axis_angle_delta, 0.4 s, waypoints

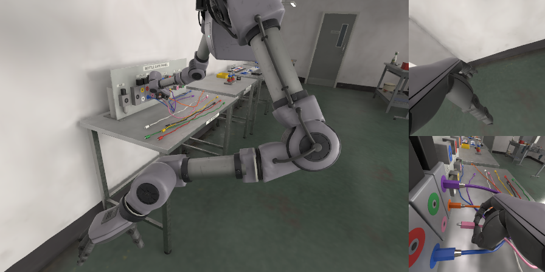R 335 -741 81, 32 -30 -90, -77 -63 -7, 0, tips 14 36 109, 21 52 111, 5 45 64, -12 42 57, -28 40 52. L 311 392 64, 0 0 -100, -100 0 0, 96, tips 15 12 123, 26 -105 124, 5 -106 125, -16 -106 122, -40 -102 103. Base. Camera 143 750 542, -8 -89 -45, -100 6 5

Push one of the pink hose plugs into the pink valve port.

right position: 2.2 -1.2 0.1; rotation: -0.54 -0.83 0.15 0.1; thumb: 0.2 0.7 -0.3; index: -0.1 -0.7 -0.5; middle: 0.0 0.0 -0.1; ring: 0.0 0.0 0.0; little: 0.0 -0.1 0.0
left position: 0.0 0.0 0.0
base: 0.0 0.0 0.0
